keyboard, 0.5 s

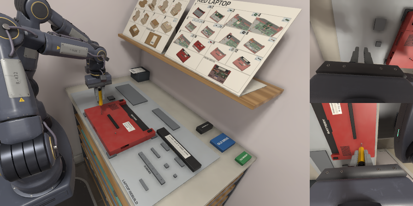R -228 472 719, 0 100 0, -81 0 -58, 16. L -322 517 943, 0 100 0, 58 0 -81, 15. Base. Camera 620, 5 55 83, 100 -10 0

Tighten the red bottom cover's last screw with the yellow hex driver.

R> d1 r9 q7 x16
